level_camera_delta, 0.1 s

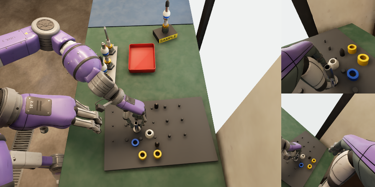R -175 424 175, 0 100 0, 98 0 18, 96, tips 15 -12 123, 21 106 124, 4 106 125, -13 107 122. L -47 750 301, 3 94 -34, -100 3 0, 11, tips 15 -30 124, 15 -67 125, 6 -44 74, -10 -41 66. Base. Camera 806, -3 86 51, 100 4 0

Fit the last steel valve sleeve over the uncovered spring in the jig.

L500500500500500500496t500497500i500504500m500500500r500500500 B500500500
